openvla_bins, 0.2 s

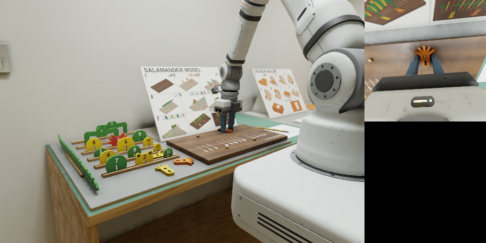R 178 30 954, -2 97 24, 79 -13 60, 33. Base. Camera 293, 2 -97 -24

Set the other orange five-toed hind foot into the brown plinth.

127 113 122 128 128 128 77 128 128 128
